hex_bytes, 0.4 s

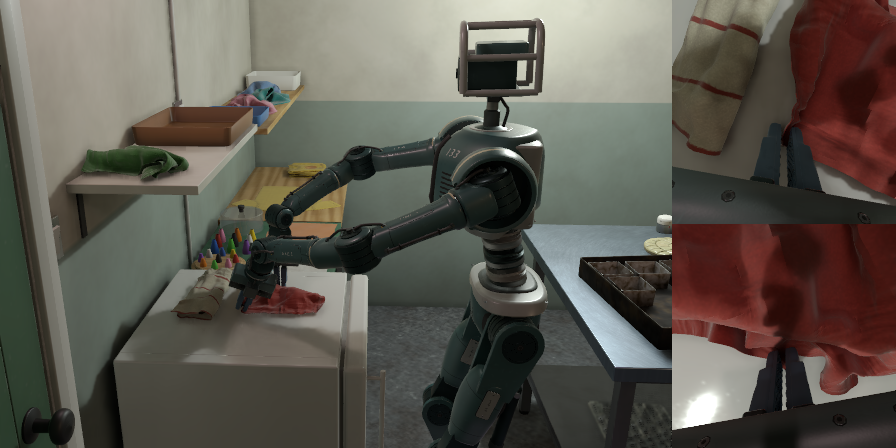R -157 759 1705, -1 100 -1, -99 -1 11, 6. L -245 748 1563, -37 87 34, 93 36 8, 8. Base. Camera 773, 0 32 95, 100 0 0

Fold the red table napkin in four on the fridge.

8008048007EF806803F3C800800800800800800F3A800800800
